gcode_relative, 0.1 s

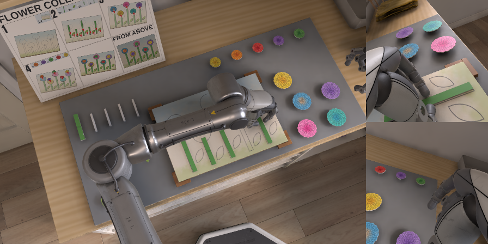R 568 -368 160, 2 28 -96, 100 -9 0, 40, tips 13 12 129, 16 89 130, 7 47 80, -11 44 72. L 532 -117 30, -28 -5 -96, -18 98 0, 5, tips 17 -35 122, 18 -65 124, 7 -47 75, -11 -45 67. Base. Camera 250 194 1089, 31 -7 -95, -24 -97 0

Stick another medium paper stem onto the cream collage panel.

T1 G91 G1 X0.0 Y0.0 Z0.0 A0.0 B0.0 C0.0 S40.2
T2 G91 G1 X0.1 Y-0.4 Z2.2 A0.0 B0.0 C0.0 S6.8
T2 M100 (index) 0.4 -1.4 -0.2
